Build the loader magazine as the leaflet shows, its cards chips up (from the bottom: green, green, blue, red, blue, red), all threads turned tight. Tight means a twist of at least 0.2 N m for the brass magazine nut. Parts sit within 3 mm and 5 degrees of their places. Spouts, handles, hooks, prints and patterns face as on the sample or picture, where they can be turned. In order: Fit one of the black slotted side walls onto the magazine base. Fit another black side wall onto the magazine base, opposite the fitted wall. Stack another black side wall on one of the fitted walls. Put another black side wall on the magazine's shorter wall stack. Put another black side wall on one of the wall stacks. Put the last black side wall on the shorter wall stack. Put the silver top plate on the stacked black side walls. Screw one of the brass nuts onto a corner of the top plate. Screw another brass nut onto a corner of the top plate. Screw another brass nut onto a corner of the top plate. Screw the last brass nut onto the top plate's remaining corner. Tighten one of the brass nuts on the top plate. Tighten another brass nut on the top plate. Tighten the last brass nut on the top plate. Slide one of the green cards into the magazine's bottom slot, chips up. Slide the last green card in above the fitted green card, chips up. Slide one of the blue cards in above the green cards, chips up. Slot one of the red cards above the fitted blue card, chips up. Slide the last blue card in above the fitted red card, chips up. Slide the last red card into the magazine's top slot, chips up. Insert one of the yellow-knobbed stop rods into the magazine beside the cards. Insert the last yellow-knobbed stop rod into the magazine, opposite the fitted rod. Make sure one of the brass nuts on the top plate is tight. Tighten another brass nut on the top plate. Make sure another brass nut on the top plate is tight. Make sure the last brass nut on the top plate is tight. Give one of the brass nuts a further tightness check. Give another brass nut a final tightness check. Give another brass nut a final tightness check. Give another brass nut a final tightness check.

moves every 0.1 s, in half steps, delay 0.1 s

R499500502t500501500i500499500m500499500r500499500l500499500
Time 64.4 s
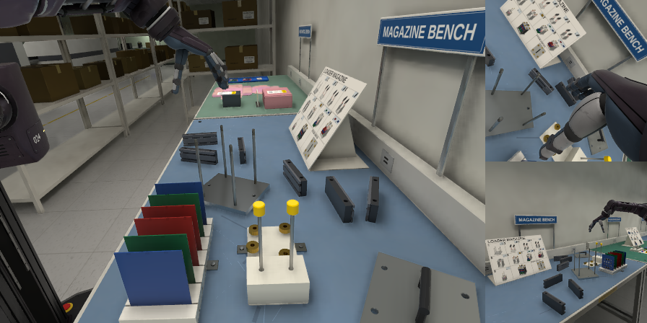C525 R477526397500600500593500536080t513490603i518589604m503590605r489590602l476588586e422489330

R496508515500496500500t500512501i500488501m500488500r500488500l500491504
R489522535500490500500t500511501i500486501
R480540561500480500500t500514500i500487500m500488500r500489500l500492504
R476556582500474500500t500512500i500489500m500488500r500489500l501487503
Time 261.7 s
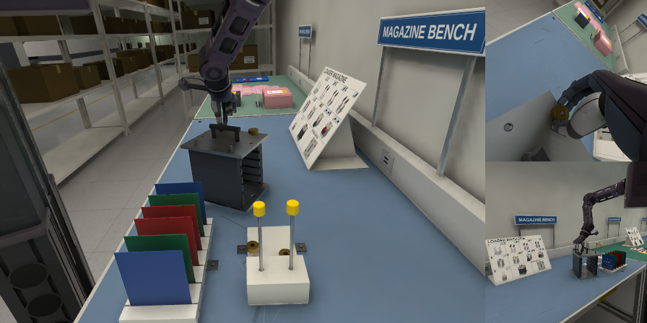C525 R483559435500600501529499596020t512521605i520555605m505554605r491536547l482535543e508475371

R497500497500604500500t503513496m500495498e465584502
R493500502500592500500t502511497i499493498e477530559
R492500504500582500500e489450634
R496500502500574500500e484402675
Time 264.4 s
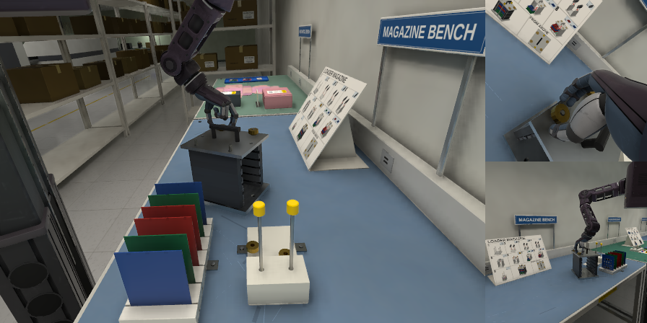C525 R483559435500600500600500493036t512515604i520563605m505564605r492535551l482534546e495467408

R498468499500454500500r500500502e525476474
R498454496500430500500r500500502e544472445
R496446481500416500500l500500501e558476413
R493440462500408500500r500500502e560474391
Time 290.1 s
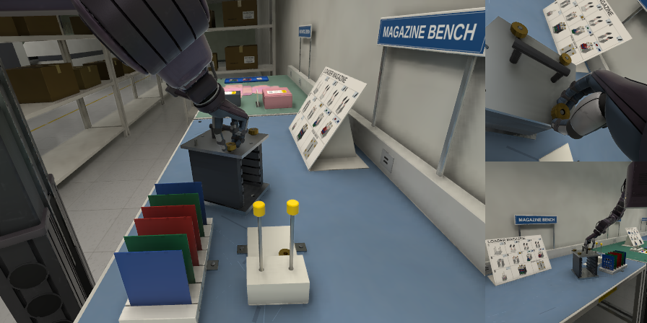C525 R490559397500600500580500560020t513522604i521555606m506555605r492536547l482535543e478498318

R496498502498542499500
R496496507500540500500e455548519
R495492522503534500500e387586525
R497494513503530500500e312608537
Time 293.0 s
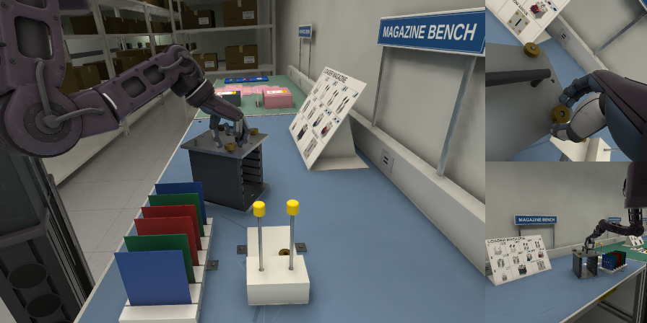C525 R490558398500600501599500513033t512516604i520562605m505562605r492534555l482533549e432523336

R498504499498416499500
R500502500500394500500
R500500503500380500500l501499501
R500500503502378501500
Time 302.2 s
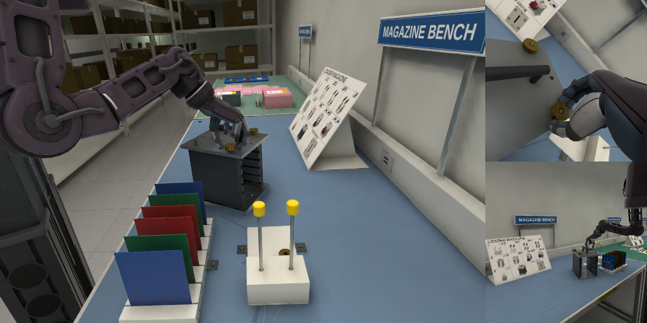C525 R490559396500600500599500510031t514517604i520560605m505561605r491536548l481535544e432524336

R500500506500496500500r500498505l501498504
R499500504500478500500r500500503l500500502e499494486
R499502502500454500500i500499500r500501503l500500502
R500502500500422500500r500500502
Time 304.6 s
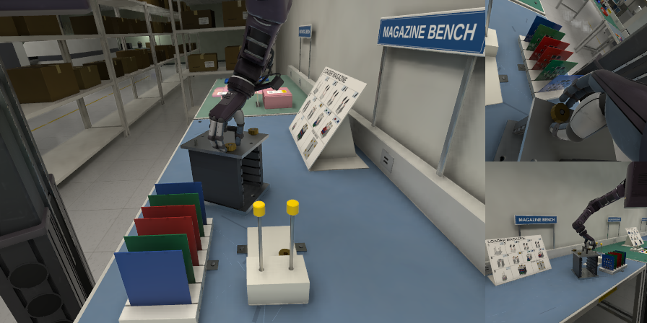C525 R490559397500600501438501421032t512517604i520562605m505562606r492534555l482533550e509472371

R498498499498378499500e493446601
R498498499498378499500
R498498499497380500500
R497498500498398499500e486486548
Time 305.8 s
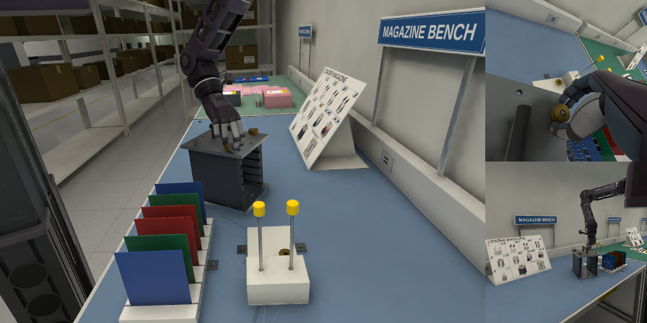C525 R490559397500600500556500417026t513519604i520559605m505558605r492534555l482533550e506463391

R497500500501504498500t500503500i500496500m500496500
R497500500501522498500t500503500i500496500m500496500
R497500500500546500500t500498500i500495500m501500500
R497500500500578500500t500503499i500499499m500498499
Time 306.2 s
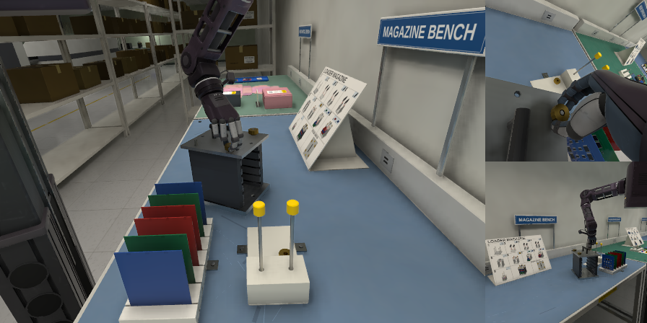C525 R490559397501600500545500411023t512520604i520555606m505556606r492534555l482533550e506464390

R497500503500604500500t501508498i499498499m500496498r500500498l500500499
R497500503500618500500t501511498i499496499m499494498l500500498
R499500502500624500500t502511498i499495499r500500497
R497500500500622500500i499494498l501500498e512514429
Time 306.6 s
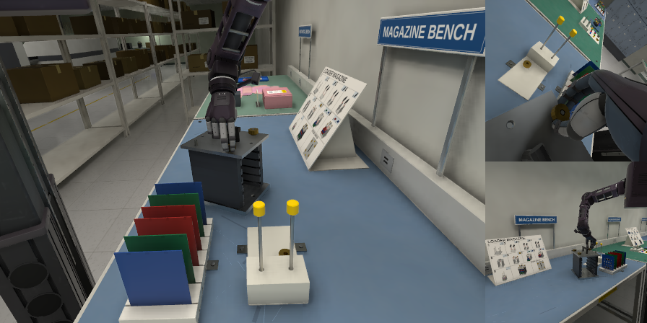C525 R490559397501600500474500403020t512522604i520555605m505555605r492534553l482533548e509467379

R497500500500620500500t502509498r500500498l501500498
R497500500503620500500r500500498e509508421
R499500502503622500500t501508498i499496499r500500498l500500498
R499498502501622498500t501507499i500497500m500497499r500500498l500500498e497514398
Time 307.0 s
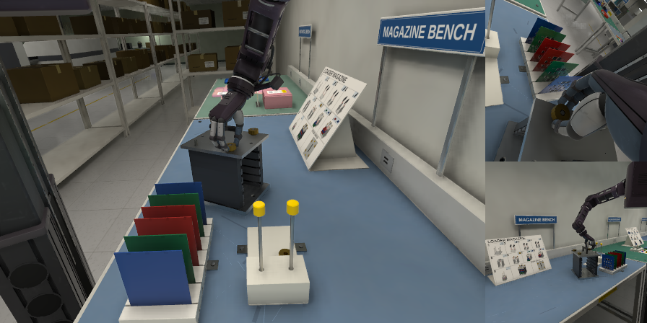C525 R490559397501600500413500451020t512522604i520555605m505555605r492534551l483533546e510469365

R499498502500622500500t501508498i500496499m500496498r500500498
R497500500500622500500t501509498i499494499m500495498r500501498l500501498
R497500500502622501500m500494498
R497500500501622498500e481490405
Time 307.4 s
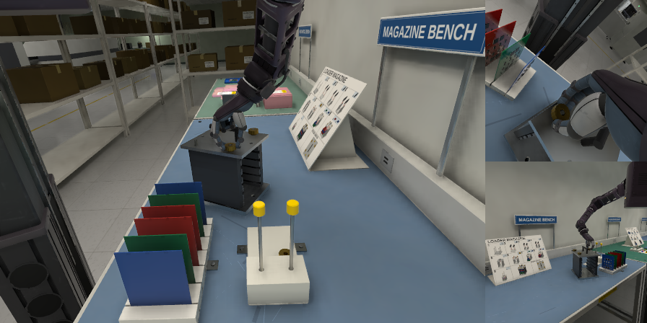C525 R490559397500600499404500528020t511522604i520555605m505555605r492534549l482534544e508471345

R499500502501616498500r500501499l500501499
R499498502503590500500t502509498
R499498502503560500500
R499500502500540500500
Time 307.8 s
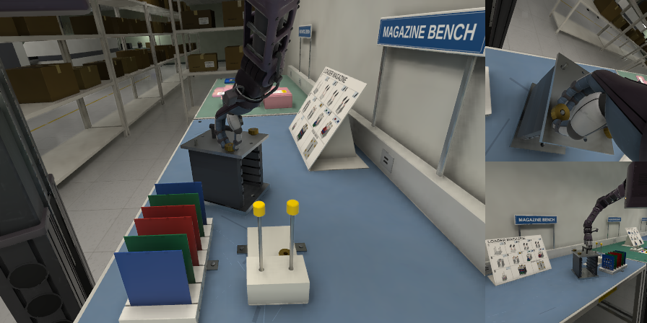C525 R490559397500600500439500579020t512523604i520556606m505555605r492535548l482535543e505469333

R499500502498534499500i499494498r499501499e498490490
R499500502498534499500
R497500500501534498500
R496500502502534501500e498494490
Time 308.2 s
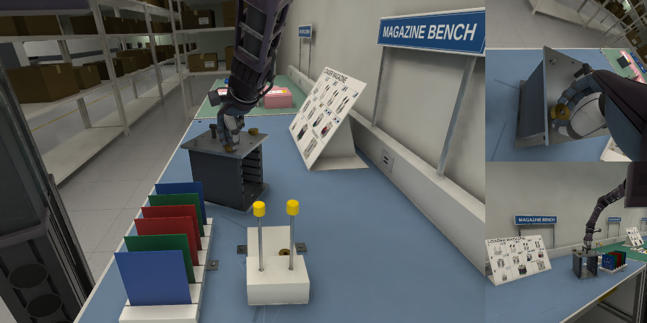C525 R490559397500600499458501591020t512523604i520556605m505555605r491536547l482535543e505466333

R493500502502540501500
R495500503500550500500t500507498i499495498m500496498
R497500500498556499500t501507498i500498499m501498499
R498500499498558499500t502509498i500497499m501497499
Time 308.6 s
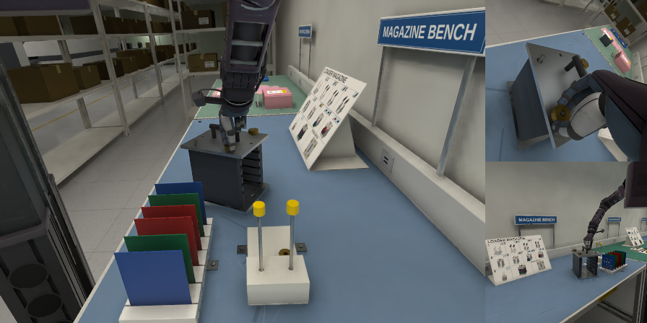C525 R490559397500600500487500599020t511522604i520555605m505555605r491536547l482535543e498475322

R497500500498570499500t502509498i499496499m500495498
R497500500498590499500t502509498i499495499m500494498
R497500500501608498500
R499500502501618498500t503509498e439578498
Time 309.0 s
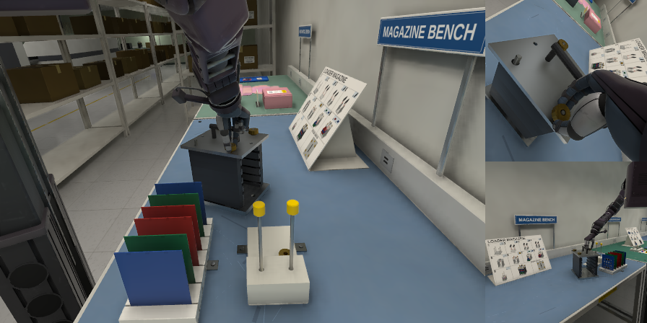C525 R490559397500600499539501592020t511523604i520556605m506556605r491536547l482535543e486487315

R499500502501612498500i499494499
R499500502501592498500
R497500500501574498500
R496500505500564500500t500505499i499496499m499496499e456562531
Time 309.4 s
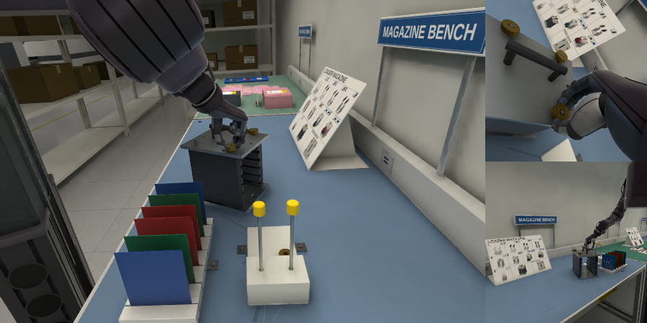C525 R490559397500600501586499551020t513522604i520555605m506555605r491536547l482535543e477499319

R495496522503550500500e399592536
R496496515501536498500e330610537
R498500499498528499500t503510498i499498499e311596542
R499504486496526499500t502510498e344564546
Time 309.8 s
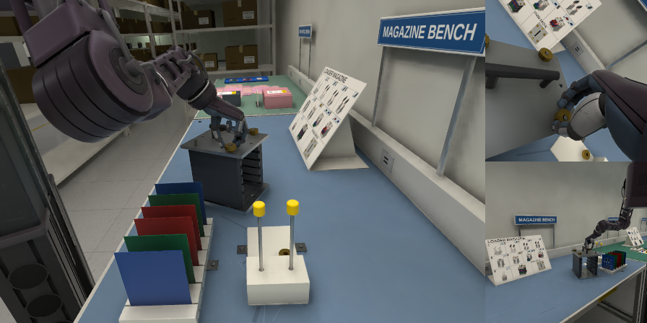C525 R490559399500600502597499525019t513522604i519552604m505556606r491536547l482535543e452517325

R501504490496524499500t500510497i500499499m500493497e381540554
R501504493497520500500t498508498i500497499m500492497e407528555
R500504494497512500500i499496499
Rt496507498
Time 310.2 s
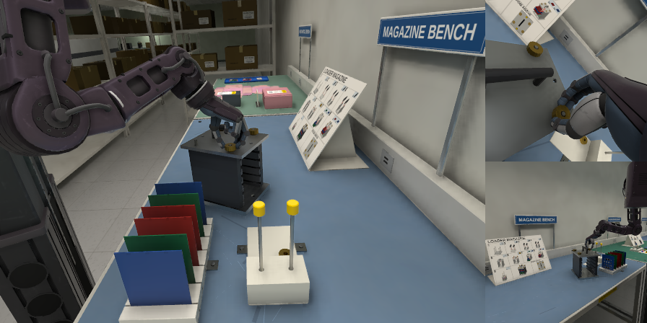C525 R490559398500600500599500512019t515523604i520554604m506556605r491536547l482535543e434523335

hold
R498502496500500500500
hold
R498500499500500500500
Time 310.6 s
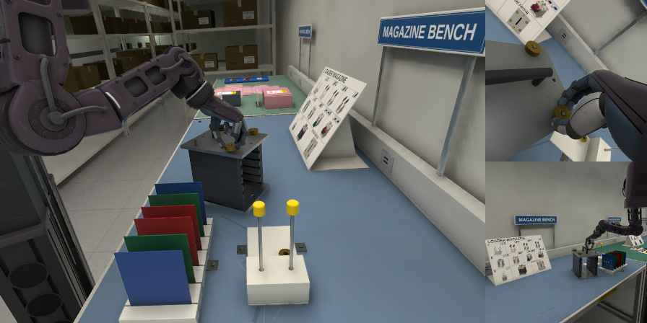C525 R490559398500600500599500510019t515523604i520554604m506556605r491536547l482535543e433523335

hold
Rt495507498
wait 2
Rt497504499i500498500m500496499
Rt500501500i500499500m500499500
Rt500498500i500502500m500502500
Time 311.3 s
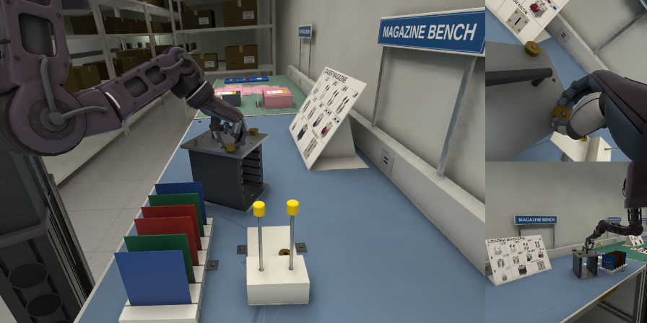C525 R490559398500600500600500510020t515523604i520554605m506557606r491536547l482535543e433523335

Rt500496500i500504500m500504500
hold
hold
hold
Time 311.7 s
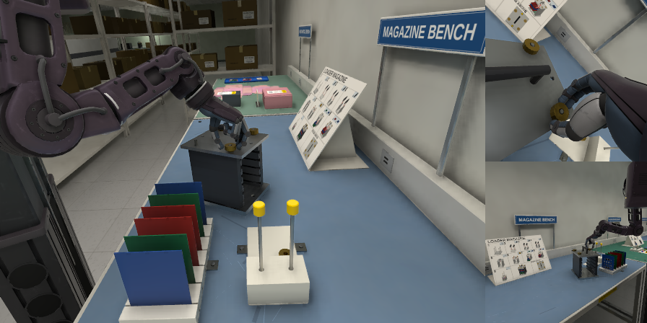C525 R490559397500600500599500510027t514519604i520559605m506560606r491536547l482535543e433523335

hold
R500500503500488500500e501496493
R500502500500468500500i500501500m500501500r500499501l500500501e503490474
R500502500500440500500t499499500i500502500r500498503l501498502
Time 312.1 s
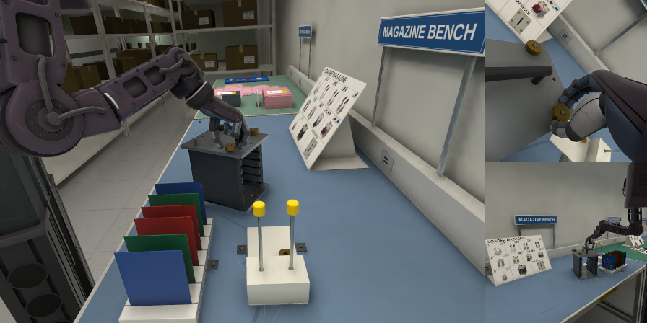C525 R490559397500600500598500518028t514519604i520559605m506561606r491536547l482535543e434522333

R500502503500408500500r500499505l500499504
R500500503500388500500i500502500l500499503
R500500503500380500500t499499500r500500502
R499500502500378500500r500500502l500500503
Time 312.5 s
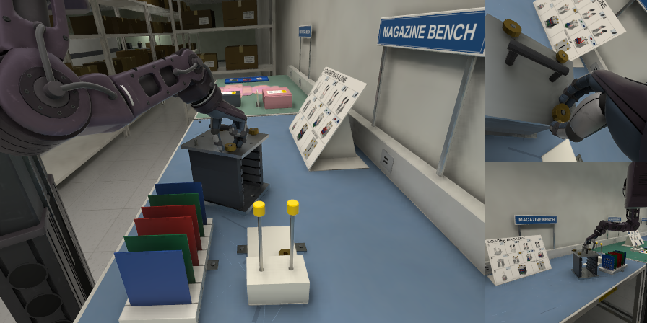C525 R490559397501600500566500575030t514518604i520561605m506562606r491534552l482533546e452511316

R499500502499378502500
R500498500499378502500r500500502
R503498500499380502500r500500502l501500501
R504498498502378501500l501500501e584460540
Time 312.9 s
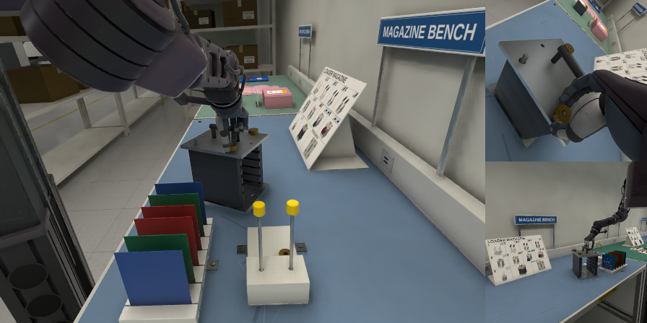C525 R490560397501600499493501600031t513517604i520561605m506562606r491534554l482533549e478494314

R502498501500378503500
R497498503500376503500
R496498505500376503500e552508581
R496498505500374503500e563492590
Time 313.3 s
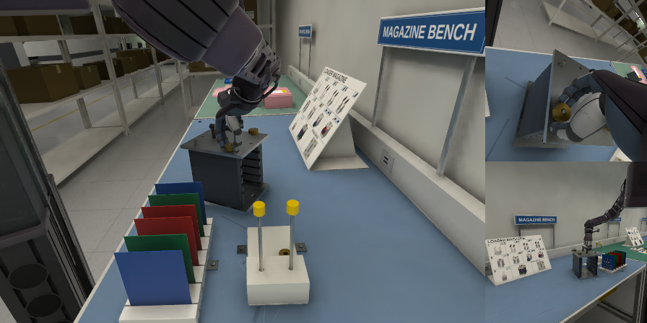C525 R490560397501600500425501566031t513517604i520561605m506562606r491534555l482533550e488494325

R499498504500374500500e572472597
R499498504498376499500e574456604
R499498502497378500500e567446609
R499498502497378500500e559438616
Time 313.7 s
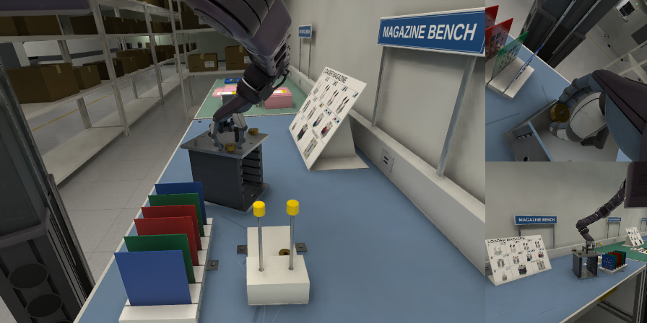C525 R490560397501600501400501491031t513517604i520561605m506562606r491534555l482533550e501487344

R500498500497378500500e548434619
R500498500498376499500e537428623
R498498499498376499500e524426630
R498498499498388499500e510432618
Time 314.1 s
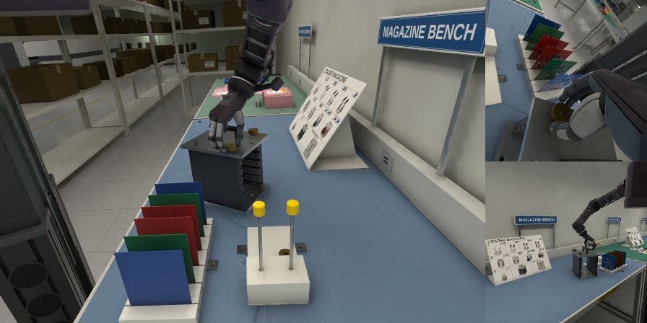C525 R490560397500600501437501422031t513517604i520561605m506562606r491534555l482533550e509474367

R498498499498410499500e500448597
R498498499498440499500e496466564
R497498500498470499500
hold
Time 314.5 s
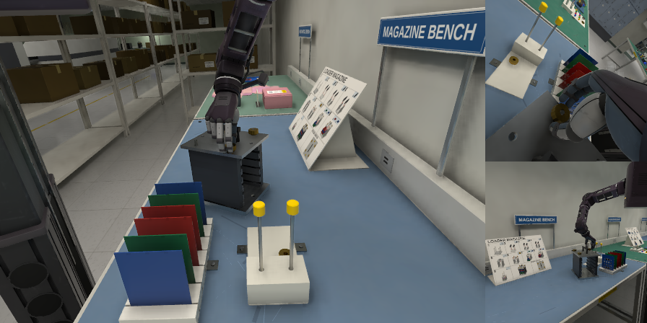C525 R490559397501600500478500402031t513517604i520561605m506562606r491534555l482533550e509466381

hold
hold
hold
hold
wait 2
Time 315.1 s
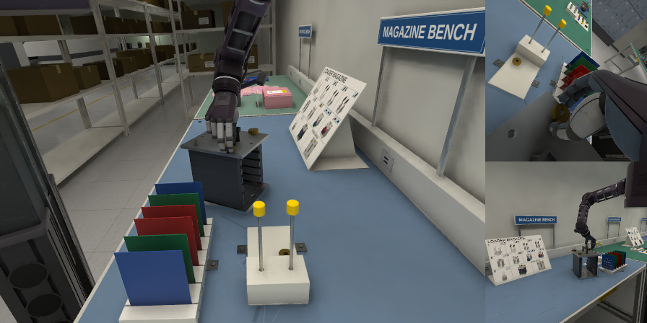C525 R490559397501600500478500402031t513517604i520561605m506562606r491534555l482533550e509466381

R496500502
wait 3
R498498499t499503500i500496500m500494499
hold
Rt500504501i500496501m500494500
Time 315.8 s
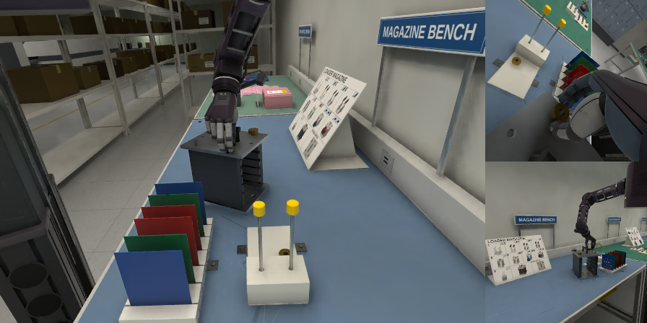C525 R490559397501600500478500402026t512519604i520558605m506557605r491534555l482533550e509466381

R499500502502504501500i500496500m500495500
R499500502502522501500t500499500i500495500m500495500
R499500502500548500500i500494500m499500500
R499500502500582500500t500505499i499498500m499498499e507508454
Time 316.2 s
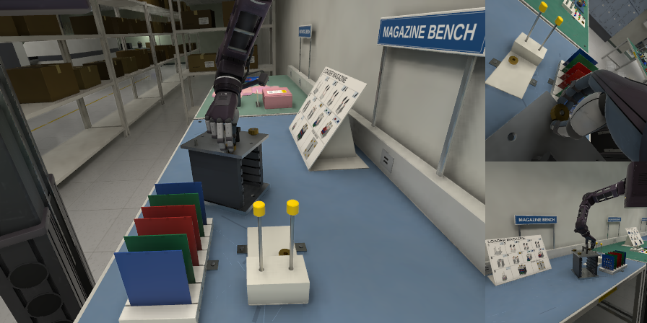C525 R490559397500600500466500406023t512519604i521555606m506555606r491534555l482533550e509467378

R497500503500610500500t501510498i499497499m499496498r500500499l500500499
R499500502500624500500t501511498i499496498m500495498r500500498l500500498
R499500502500628500500i499495498m500494498
R499498502500628500500r500500498l501500498
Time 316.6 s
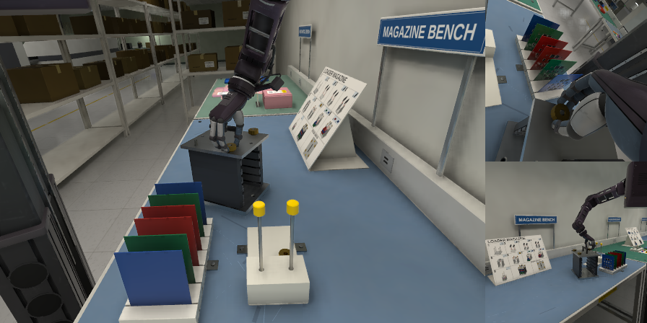C525 R490559397500600500411500455020t511522604i521555605m505555605r491534553l482533548e510470364

R497498500500628500500t502509498i499494498m500494498r500500498l501501498
R497498500502628501500t502510498m500493498r500500498
R499498502502628501500t503512497i499493498r500500498l500500498e481496395
R500498500501626498500r500500498l500500498
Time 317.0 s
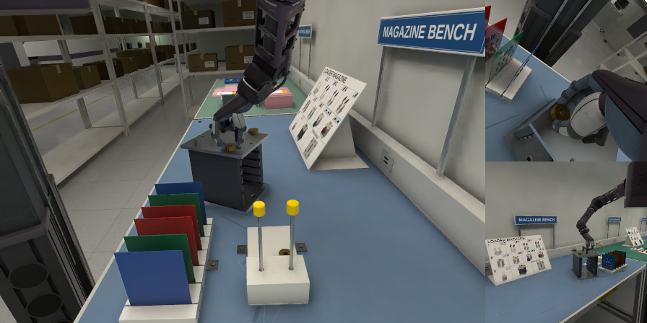C525 R490559397500600500407500536019t511522604i521554605m505554606r491534551l482534546e508471344

R498498499501622498500m500493497r500500498
R497498500501594498500r500501498l500500498e482488443
R497498500502562501500
R497498500500542500500
